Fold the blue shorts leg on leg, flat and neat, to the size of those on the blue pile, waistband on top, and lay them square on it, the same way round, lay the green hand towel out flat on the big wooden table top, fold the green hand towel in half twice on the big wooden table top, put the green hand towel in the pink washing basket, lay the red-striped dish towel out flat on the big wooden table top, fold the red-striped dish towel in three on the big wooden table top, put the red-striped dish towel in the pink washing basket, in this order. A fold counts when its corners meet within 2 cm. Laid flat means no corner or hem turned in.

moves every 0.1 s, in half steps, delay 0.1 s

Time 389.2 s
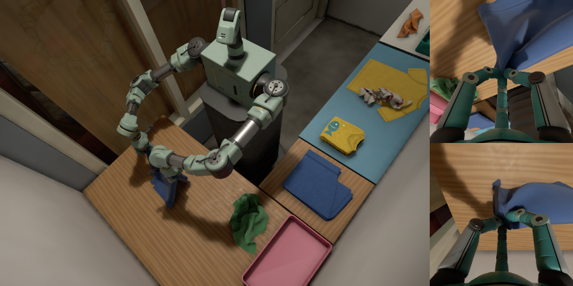C562 R360801402501600501530501405007t500501644i514509642m487510645e364752471 L403800361500600500426500567003t500513644i509496644m495499645e469725343

hold
hold
hold
hold
hold
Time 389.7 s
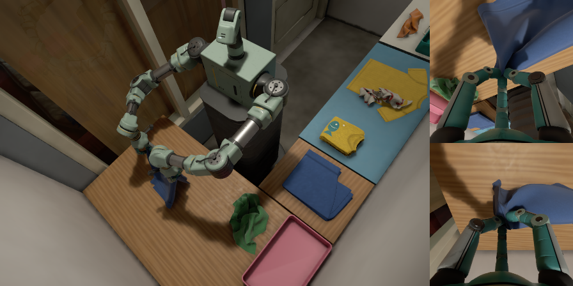C562 R360801402501600501530501405007t500501644i514509642m487510645e364752471 L403800361500600500426500567003t500513644i509496644m495499645e469725343

hold
hold
hold
hold
hold
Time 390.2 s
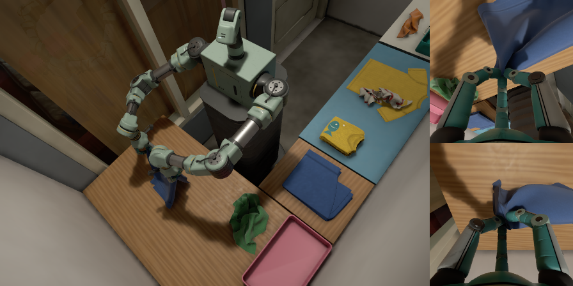C562 R360801402501600501530501405007t500501644i514509642m487510645e364752471 L403800361500600500426500567003t500513644i509496644m495499645e469725343

hold
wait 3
R502488498500498502500 L506488499500498500500
R503480496500496502500 L508480499500496500500
R502468490498492502500 L512468498498492502500
R502458486496490501500 L514460498498490502500
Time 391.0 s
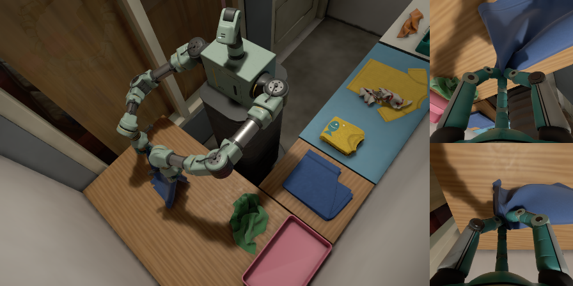C562 R360799401500600501531501405007t500501644i514509642m487510645e363750470 L403798361500600500425500566003t500513644i509496644m495499645e470724343

R503448482495488503500 L518452499498488502500
R503442480495488503500 L520446499498488502500
R504440478495486503500 L522444500498486502500
R504440478495486503500 L522444500498486502500
R504442476495484503500 L524446500500486502500
